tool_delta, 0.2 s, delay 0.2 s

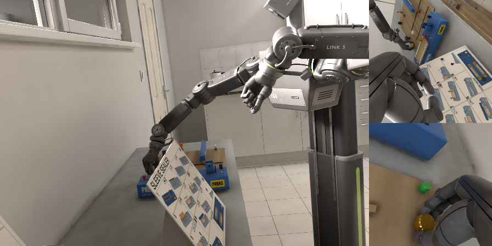R -209 513 1571, 0 100 0, -57 0 -82, 20, tips 12 20 105, 20 52 106, 5 53 106, -8 34 55, -18 33 50. L 162 167 920, -53 82 -22, 9 -21 -97, 0, tips 15 -31 91, 16 -48 92, 6 -37 62, -8 -34 56, -18 -33 50. Base. Camera 535, -2 18 98, 99 13 0

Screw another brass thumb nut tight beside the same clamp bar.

R499500493500500500483t501514497i499492498m500495498r500500497l501500497 L500500500500500500500t500500500i500500500m500500500r500500500l500500500 B500500500
